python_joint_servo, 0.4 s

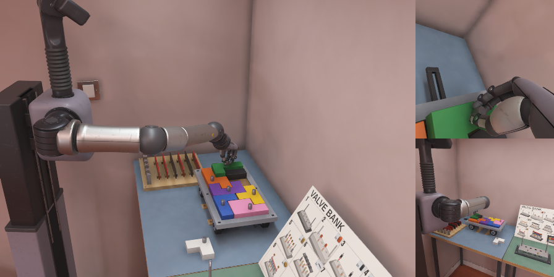R joints 88 0 75 56 -87 -37 12, 582 185 116, -3 8 -100, 68 74 4, 6, tips 13 31 104, 21 48 106, 5 50 105, -8 36 47. Torso joints 815. Base. Camera 558 -1222 873, -3 91 -42, 100 4 1
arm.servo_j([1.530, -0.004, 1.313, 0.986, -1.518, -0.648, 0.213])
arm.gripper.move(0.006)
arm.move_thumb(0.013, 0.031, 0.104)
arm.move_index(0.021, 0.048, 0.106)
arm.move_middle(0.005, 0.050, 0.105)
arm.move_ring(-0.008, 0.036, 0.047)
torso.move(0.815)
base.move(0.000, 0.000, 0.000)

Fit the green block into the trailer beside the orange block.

arm.servo_j([1.514, -0.007, 1.298, 0.974, -1.522, -0.630, 0.216])
arm.gripper.move(0.000)
arm.move_thumb(0.014, 0.043, 0.100)
arm.move_index(0.018, 0.042, 0.103)
arm.move_middle(0.005, 0.043, 0.101)
